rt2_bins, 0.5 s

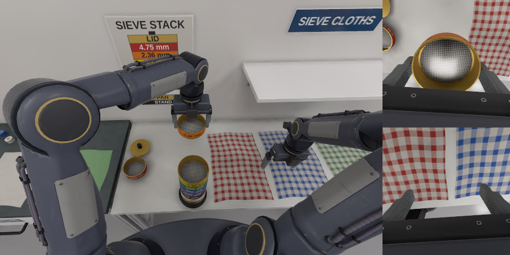R 329 -391 132, 0 0 -100, -8 -100 0, 110. L 452 -56 285, 0 0 -100, -9 -100 0, 102. Base. Head -6 50. Camera 49 -10 751, 64 -7 -77, -11 -99 0

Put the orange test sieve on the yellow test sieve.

0 128 128 128 128 128 128 0 43 134 130 128 128 128 41 128 128 128 128 128
